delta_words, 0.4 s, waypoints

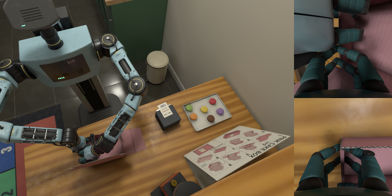R -352 978 190, -1 100 0, 96 1 27, 2, tips 18 -10 129, 19 8 129, -19 9 129, -19 -9 129. L -321 940 123, -63 75 -18, 72 66 21, 0, tips 18 -6 125, 19 -15 133, -19 -16 134, -19 -7 125. Base. Camera 1795, 1 89 46, 100 -2 0

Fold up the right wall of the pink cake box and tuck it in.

R right 1 up 1 near 1 tipaway 0 close 2t500504498i500492496m500492496r500508496 L left 9 up 25 near 4 tipright 1t500506504i500518494m500518493r500503502 B500500500
